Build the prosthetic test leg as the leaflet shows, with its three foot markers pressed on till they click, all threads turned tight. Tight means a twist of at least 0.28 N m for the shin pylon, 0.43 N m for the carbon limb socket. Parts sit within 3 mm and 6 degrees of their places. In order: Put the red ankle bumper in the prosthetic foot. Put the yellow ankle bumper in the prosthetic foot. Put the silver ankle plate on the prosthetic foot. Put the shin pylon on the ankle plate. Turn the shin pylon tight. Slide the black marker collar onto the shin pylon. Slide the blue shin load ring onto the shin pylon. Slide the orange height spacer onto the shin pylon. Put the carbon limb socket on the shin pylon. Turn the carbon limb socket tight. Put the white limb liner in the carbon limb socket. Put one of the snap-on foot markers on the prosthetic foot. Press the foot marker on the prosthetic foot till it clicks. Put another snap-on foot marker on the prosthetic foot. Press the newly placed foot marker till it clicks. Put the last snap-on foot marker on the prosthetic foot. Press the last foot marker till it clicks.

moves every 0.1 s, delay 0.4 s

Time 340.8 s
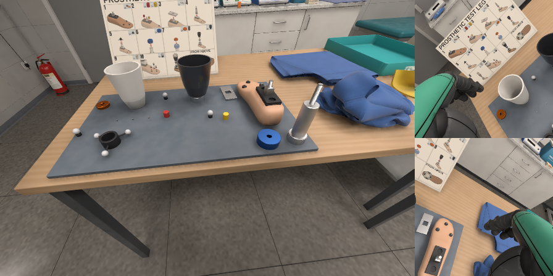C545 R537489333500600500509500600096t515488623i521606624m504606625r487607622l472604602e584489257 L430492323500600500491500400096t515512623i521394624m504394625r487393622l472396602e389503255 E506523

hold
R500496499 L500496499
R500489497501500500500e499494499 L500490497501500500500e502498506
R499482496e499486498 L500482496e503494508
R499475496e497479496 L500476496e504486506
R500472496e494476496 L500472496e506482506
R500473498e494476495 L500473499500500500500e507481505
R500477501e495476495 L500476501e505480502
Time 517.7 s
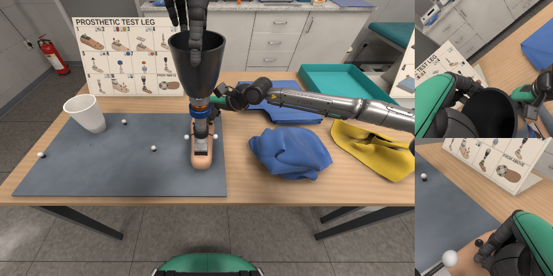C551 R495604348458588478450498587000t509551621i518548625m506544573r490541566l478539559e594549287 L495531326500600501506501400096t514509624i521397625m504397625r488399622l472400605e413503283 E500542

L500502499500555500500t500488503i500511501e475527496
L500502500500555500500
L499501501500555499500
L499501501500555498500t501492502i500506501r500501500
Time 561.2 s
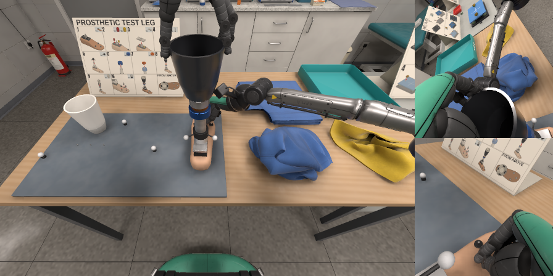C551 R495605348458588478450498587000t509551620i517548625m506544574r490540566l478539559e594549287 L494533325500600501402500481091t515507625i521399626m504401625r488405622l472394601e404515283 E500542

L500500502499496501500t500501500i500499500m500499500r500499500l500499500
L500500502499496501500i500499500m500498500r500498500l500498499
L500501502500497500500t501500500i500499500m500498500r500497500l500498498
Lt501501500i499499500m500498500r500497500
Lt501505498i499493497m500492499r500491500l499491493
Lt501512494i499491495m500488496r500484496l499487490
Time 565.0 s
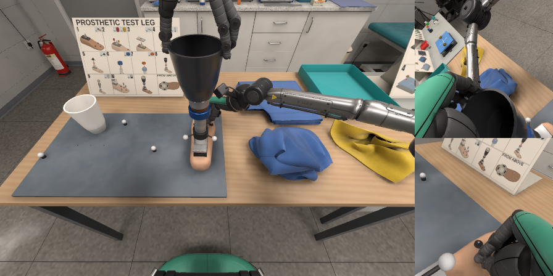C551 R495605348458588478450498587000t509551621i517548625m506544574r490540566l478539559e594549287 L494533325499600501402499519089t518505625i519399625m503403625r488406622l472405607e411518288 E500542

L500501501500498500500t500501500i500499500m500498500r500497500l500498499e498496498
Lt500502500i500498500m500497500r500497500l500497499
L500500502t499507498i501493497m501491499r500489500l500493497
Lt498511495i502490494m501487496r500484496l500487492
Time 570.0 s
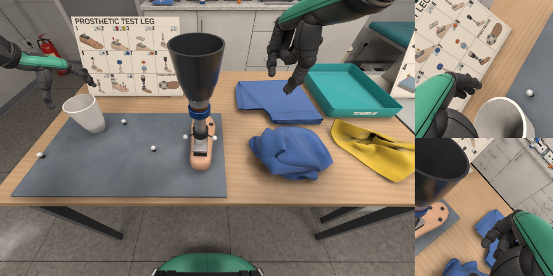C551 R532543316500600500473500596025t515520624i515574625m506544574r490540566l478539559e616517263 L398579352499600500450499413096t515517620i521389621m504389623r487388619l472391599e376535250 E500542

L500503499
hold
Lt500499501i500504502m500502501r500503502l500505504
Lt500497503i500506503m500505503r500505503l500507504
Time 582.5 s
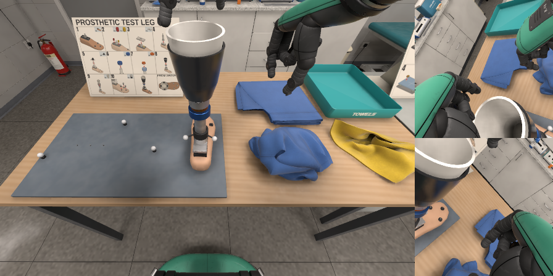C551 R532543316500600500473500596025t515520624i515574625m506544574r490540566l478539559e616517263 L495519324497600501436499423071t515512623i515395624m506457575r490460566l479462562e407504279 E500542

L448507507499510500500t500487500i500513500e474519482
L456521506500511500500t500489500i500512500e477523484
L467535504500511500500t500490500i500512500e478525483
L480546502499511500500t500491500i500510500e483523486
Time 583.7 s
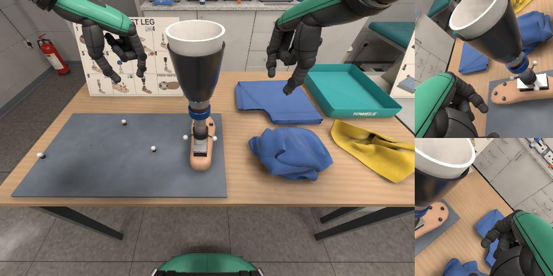C551 R532543316500600500473500596025t515520624i515574625m506544574r490540566l478539559e616517263 L458550329498600501411499454016t515477624i515433625m506457574r490460566l479461560e382528262 E500542

L496553500500509499500e501512501
L496552500500508499500
L497547500500508500500
L498537500500506500500
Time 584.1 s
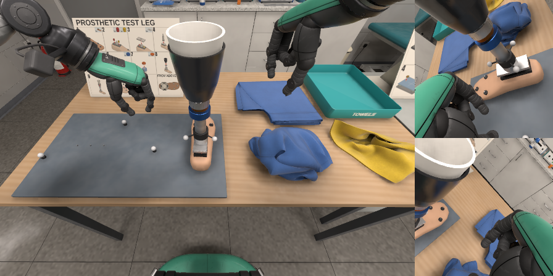C551 R532544316500600500473500596025t515520624i515574625m506544574r490540566l478539559e616518263 L457574329498600500406499466013t515474624i516434625m506456574r490460566l478461560e381536260 E500542

L498525500500504500500
L499512499
hold
hold
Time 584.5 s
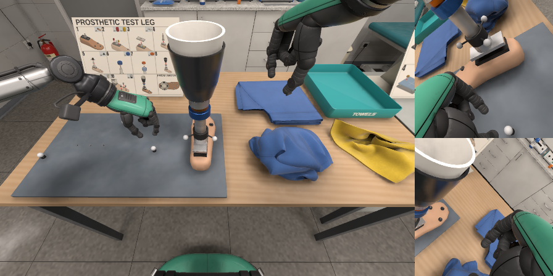C551 R532543316500600500473500596025t515520624i515574625m506544574r490540566l478539559e616517263 L455596329499600500402499479013t515473625i515433626m506456574r490460566l478461560e381541261 E500542

hold
L500506500
L500513500
L500517500
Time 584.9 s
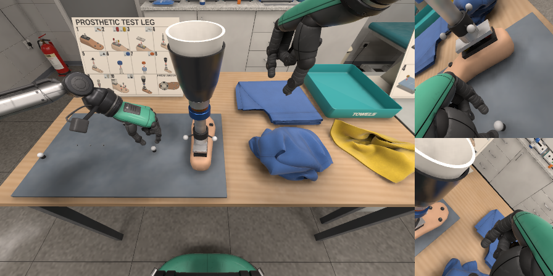C551 R532543316500600500473500596025t515520624i515574625m506544574r490540566l478539559e616517263 L455603329499600500402499482013t515473625i515433626m506456574r490460566l478461560e382544261 E500542

L500516500
L500515500
L500512500
L500507500
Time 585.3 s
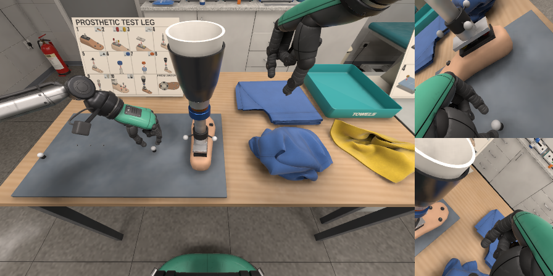C551 R532543316500600500473500596025t515520624i515574625m506544574r490540566l478539559e616517263 L454606329499600500402499482013t515473625i515433626m506456574r490460566l478461560e382545261 E500542

hold
hold
Lt500495500i500505500
Lt500493500i501507500
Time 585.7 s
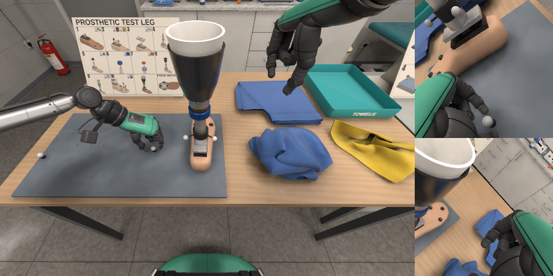C551 R532543316500600500473500596025t515520624i515574625m506544574r490540566l478539559e616517263 L454612329499600500402499482013t515473625i515433626m506456574r490460566l478461560e383547262 E500542

Lt500493500i501507500
Lt500494500i501507500
Lt500494500i501507500
Lt500496498i500505498
Lt501492497i501509496m500500498r500500497l501500498
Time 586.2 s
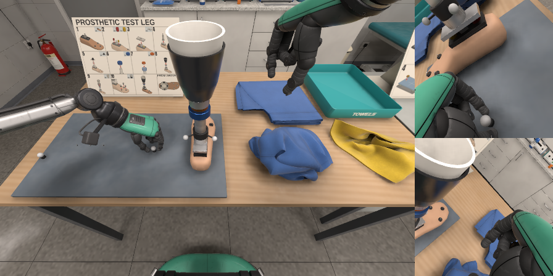C551 R532543316500600500473500596025t515520624i515574625m506544574r490540566l478539559e616517263 L454613329499600500402499482008t515469625i515437626m506456574r490460566l478461560e383547262 E500542

Lt501491496m500500497
Lt501490497i501509497m500500497r500500497l501500497
Lm500500497r500500497
Lm500500497r500500497l500500497
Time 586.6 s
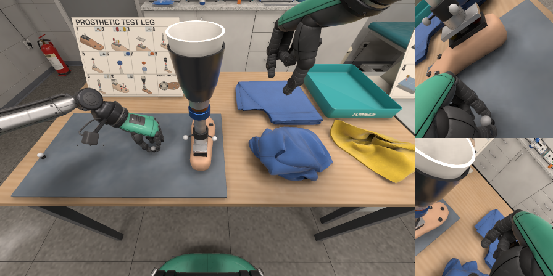C551 R532543316500600500473500596025t515520624i515574625m506544574r490540566l478539559e616517263 L454613329499600500402499482002t515466625i516441627m506456574r490460566l478461560e383547262 E500542

hold
Lm500500497r500500497l500499498
L500499499m500500497l501499498
L500495499
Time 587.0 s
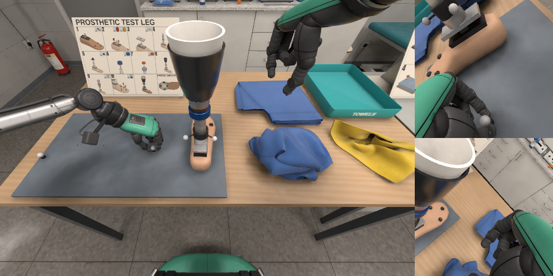C551 R532543316500600500473500596025t515520624i515574625m506544574r490540566l478539559e616517263 L454613329499600500402499482001t515465624i516442626m506456571r490460563l479461557e383547262 E500542

L500490500m500500497r500499498l500499498
L501485501e499492501
L504481503
L515481511m500500499r499499499
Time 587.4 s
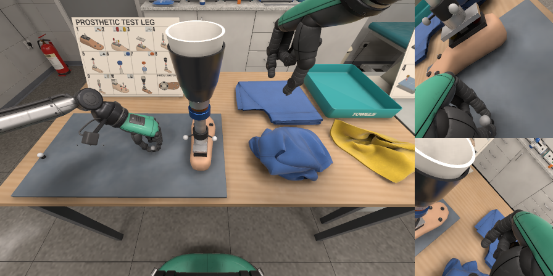C551 R532543316500600500473500596025t515520624i515574625m506544574r490540566l478539559e616517263 L454613329499600500402499482001t515465624i516442626m506455567r490460559l479460554e383547262 E500542

L528483520
L538485526
L542485529
L543486528e533498533
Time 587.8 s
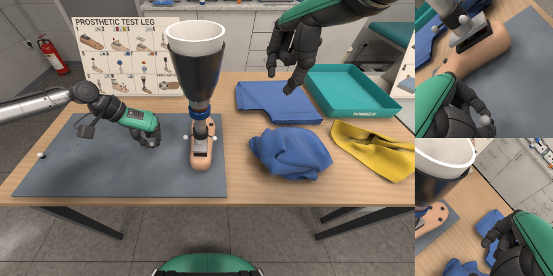C551 R532543316500600500473500596025t515520624i515574625m506544574r490540566l478539559e616517263 L455607329499600500402499482001t515465624i516442626m506455564r490459557l479459552e383544262 E500542

L542487528e535495531
L539492526e536496528
L533500523
L520509514
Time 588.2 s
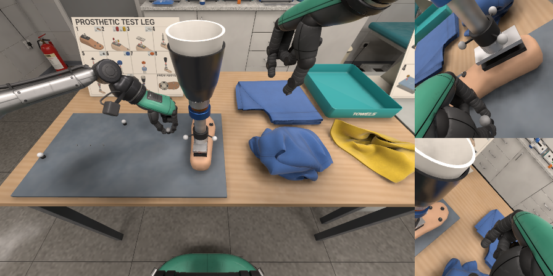C551 R532543316500600500473500596025t515520624i515574625m506544574r490540566l478539559e616517263 L470600340499600499402499482001t515465624i516442626m506455564r490458557l478459552e393545275 E500542

L507516505
L500512501
L499504500
hold
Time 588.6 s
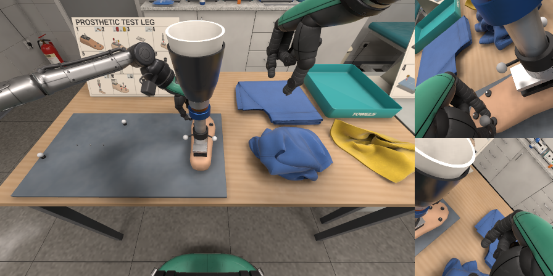C551 R532543316500600500473500596025t515520624i515574625m506544574r490540566l478539559e616517263 L486597351499600499402499482001t515465624i516442626m506455564r490458557l478459552e408544288 E500542

hold
hold
L499501499501500498500
L499502499
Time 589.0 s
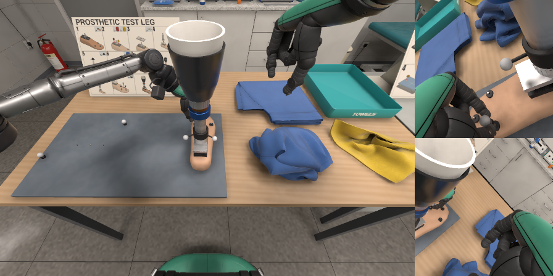C551 R532543316500600500473500596025t515520624i515574625m506544574r490540566l478539559e616517263 L488601353499600500402499482001t515465624i516442626m506455564r490458557l478459552e411546289 E500542

L499503499501501497500
L500503499
L500503500500500499500
L500502500
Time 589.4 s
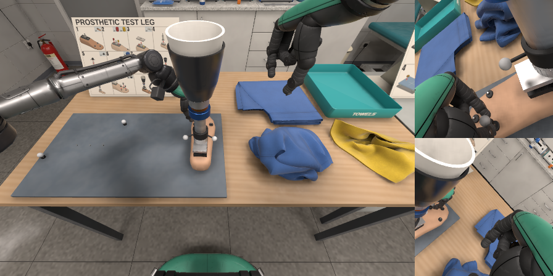C551 R532543316500600500473500596025t515520624i515574625m506544574r490540566l478539559e616517263 L488602352500600501402500482001t515465624i516442626m506455564r490458557l478459552e410546288 E500542

L500502500
L500503500
L500503500
L500502500
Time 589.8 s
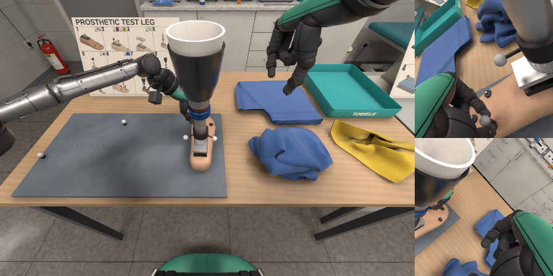C551 R532543316500600500473500596025t515520624i515574625m506544574r490540566l478539559e616517263 L488603352503600501401503483001t515465624i516442626m506455564r490458557l478459552e409548287 E500542

L500499500
hold
hold
hold
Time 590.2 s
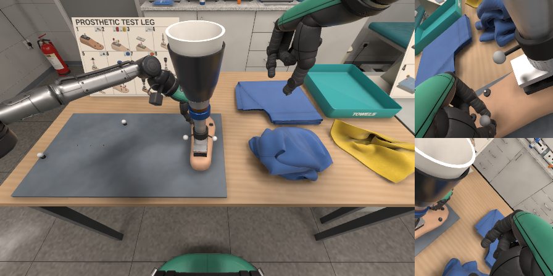C551 R532543316500600500473500596025t515520624i515574625m506544574r490540566l478539559e616517263 L488604352503600501402503483001t515465624i516442626m506455564r490458557l478459552e409548287 E500542

hold
hold
L500498500
L500496500
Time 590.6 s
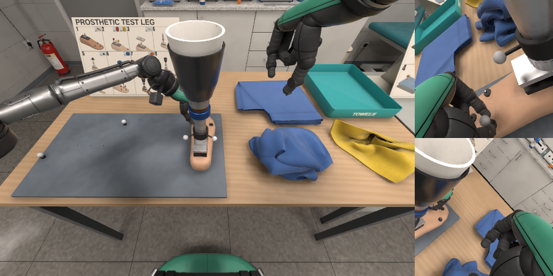C551 R532543316500600500473500596025t515520624i515574625m506544574r490540566l478539559e616517263 L488604352503600501402503483001t515465624i516442626m506455564r490458557l478459552e409548287 E500542

hold
hold
hold
hold
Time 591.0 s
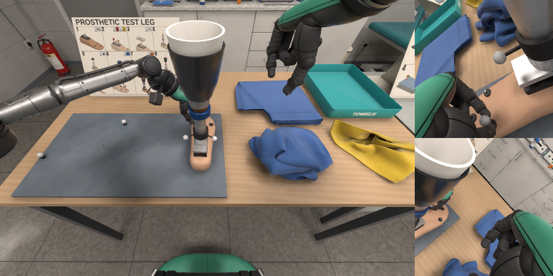C551 R532543316500600500473500596025t515520624i515574625m506544574r490540566l478539559e616517263 L488604352503600501402503483001t515465624i516442626m506455564r490458557l478459552e409548287 E500542

L501500499501501500500
hold
L500501500
L500502500
L500503500
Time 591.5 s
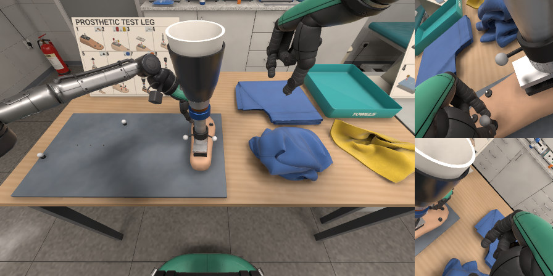C551 R532543316500600500473500596025t515520624i515574625m506544574r490540566l478539559e616517263 L488603353503600501402503483001t515465624i516442626m506455564r490458557l478459552e409548287 E500542

L500503500
L500500500
hold
hold
